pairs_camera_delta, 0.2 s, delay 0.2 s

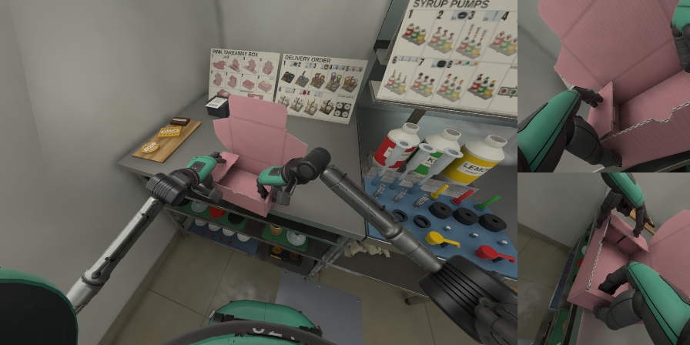R 34 80 556, 4 67 74, -83 -39 40, 8, tips 15 32 124, 23 53 124, 6 58 124, -10 43 53, -22 42 51. L -146 15 592, 7 36 93, -25 91 -33, 94, tips 14 0 125, 24 -109 123, 5 -108 123, -10 -42 59, -21 -40 53. Base. Head 7 42. Camera 508, -1 -68 -73

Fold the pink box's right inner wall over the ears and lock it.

R: position x=+4 y=+6 z=+3 rotation rx=-2.1 ry=-0.7 rz=+1.4 grip=-8 thumb thumb_x=+4 thumb_y=+32 thumb_z=-14 index index_x=-2 index_y=-12 index_z=-5 middle middle_x=-1 middle_y=-12 middle_z=-5 ring ring_x=+0 ring_y=+0 ring_z=+4 little little_x=+1 little_y=-1 little_z=+1 | L: position x=+0 y=+13 z=+14 rotation rx=-4.0 ry=-0.6 rz=+0.7 grip=-15 thumb thumb_x=+1 thumb_y=-2 thumb_z=+0 index index_x=+0 index_y=+13 index_z=+4 middle middle_x=+1 middle_y=+14 middle_z=+3 ring ring_x=+0 ring_y=+0 ring_z=+0 little little_x=+0 little_y=+0 little_z=+0
